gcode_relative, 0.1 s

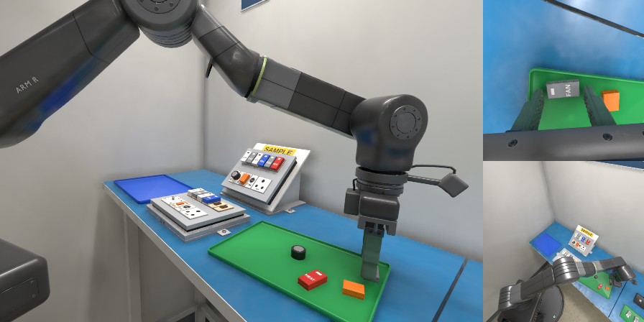R 365 -633 26, 0 0 -100, -100 4 0, 50. Camera -59 -587 248, 90 40 -17, 41 -91 4

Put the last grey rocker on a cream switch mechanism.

G91 G1 X-0.1 Y-0.3 Z-1.2
